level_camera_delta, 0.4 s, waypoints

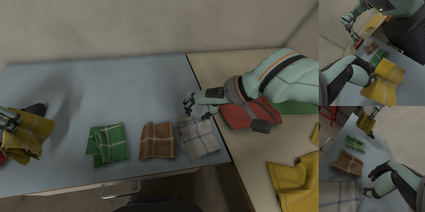R 117 322 199, -1 100 1, -91 -2 40, 29, tips 12 19 104, 18 61 105, 3 60 106. L -347 286 136, 0 100 1, -99 0 -14, 0, tips 14 -38 102, 18 -49 105, 4 -47 104. Base. Head -5 38. Camera 566, 2 82 58, 100 -3 0

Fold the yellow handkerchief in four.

R500500500500500500499t500501500i500500500m500500500 L466509479499500500500t503477487i498521490m500508496 B500500500
